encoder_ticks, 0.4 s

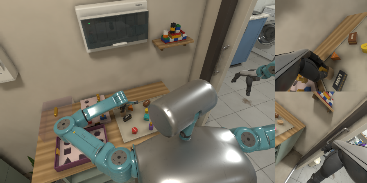R joints 133 96 -73 115 95 -97 20, 398 -463 255, 0 0 -100, 100 0 0, 96, tips 15 -12 123, 21 106 124, 4 106 125. L joints 101 52 -82 123 55 -86 75, 540 199 77, 0 0 -100, -100 -8 0, 9, tips 15 -34 124, 24 -58 126, 6 -58 125. Torso joints 177. Base. Camera -146 208 826, 74 -12 -66, -19 -98 -3
3563,3144,1218,3361,3124,941,2270,96,15,-12,123,21,106,124,4,106,125,3194,2635,1120,3448,2678,1068,2901,9,15,-34,124,24,-58,126,6,-58,125,177,0,0,2048

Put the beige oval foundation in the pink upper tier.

3563,3144,1218,3362,3123,941,2271,96,15,-12,123,21,106,124,4,106,125,3259,2670,1191,3400,2792,1051,2771,0,16,-42,122,23,-53,124,6,-56,124,177,0,0,2048
